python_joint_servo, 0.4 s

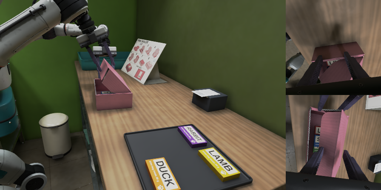R joints 126 12 -103 86 -79 88 1, 516 -43 176, 39 -13 -91, 86 -31 41, 58. L joints 107 18 -108 52 -48 85 102, 570 80 84, -12 -35 -93, 94 -33 0, 64. Torso joints 265. Base. Camera 168 -802 358, 56 74 -37, 81 -59 5
right.servo_j([2.198, 0.204, -1.792, 1.506, -1.374, 1.544, 0.010])
right.gripper.move(0.058)
left.servo_j([1.875, 0.306, -1.889, 0.914, -0.831, 1.491, 1.783])
left.gripper.move(0.064)
torso.move(0.265)
base.move(0.000, 0.000, 0.000)

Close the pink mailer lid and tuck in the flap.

right.servo_j([2.133, 0.210, -1.829, 1.625, -1.429, 1.470, 0.128])
left.servo_j([1.865, 0.305, -1.900, 0.926, -0.847, 1.473, 1.782])
left.gripper.move(0.065)
